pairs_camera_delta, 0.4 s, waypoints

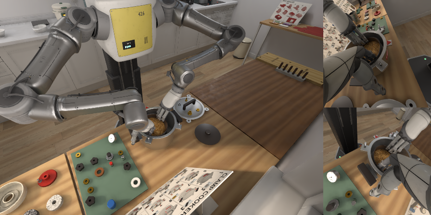R -108 138 702, -32 76 57, 52 -36 77, 80, tips 12 11 136, 24 109 136, 6 106 135, -11 107 131. L 24 13 841, -3 49 87, 60 -69 40, 99, tips 10 3 134, 25 -113 134, 7 -111 135, -11 -112 130. Base. Camera 703, 2 -71 -71

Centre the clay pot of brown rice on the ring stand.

R: position x=-6 y=+7 z=-7 rotation rx=-0.4 ry=-0.2 rz=+0.1 grip=+15 thumb thumb_x=-3 thumb_y=-15 thumb_z=-2 index index_x=+1 index_y=+1 index_z=-1 middle middle_x=+0 middle_y=+0 middle_z=+1 ring ring_x=+0 ring_y=-1 ring_z=+1 | L: position x=+5 y=-4 z=+7 rotation rx=+0.5 ry=+0.3 rz=-0.3 grip=-12 thumb thumb_x=+0 thumb_y=+0 thumb_z=+0 index index_x=+0 index_y=+13 index_z=+3 middle middle_x=-1 middle_y=+8 middle_z=+1 ring ring_x=+0 ring_y=+9 ring_z=+1
